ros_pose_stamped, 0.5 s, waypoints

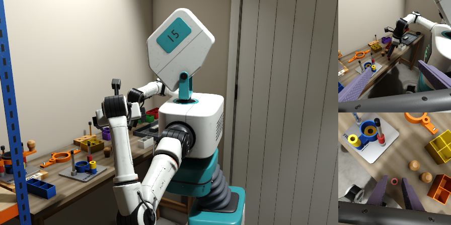R 409 -94 907, 31 13 -94, 38 -93 0, 39. L 236 231 1148, 31 -83 -46, -89 -43 16, 128. Base. Camera -239 1263 1515, 27 -92 -28, -96 -29 0
right_pose: {position: {x: 0.4091, y: -0.0944, z: 0.9074}, orientation: {x: -0.967, y: -0.190, z: -0.166, w: 0.032}}
right_gripper: {position: 0.0387}
left_pose: {position: {x: 0.2361, y: 0.2309, z: 1.1481}, orientation: {x: 0.745, y: -0.418, z: 0.398, w: 0.334}}
left_gripper: {position: 0.1280}
base: {forward: 0.0000, left: 0.0000, turn_left: 0.000}

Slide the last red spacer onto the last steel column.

right_pose: {position: {x: 0.4072, y: -0.0966, z: 0.8686}, orientation: {x: -0.968, y: -0.189, z: -0.163, w: 0.031}}
left_pose: {position: {x: 0.2366, y: 0.2314, z: 1.1479}, orientation: {x: 0.746, y: -0.418, z: 0.398, w: 0.333}}
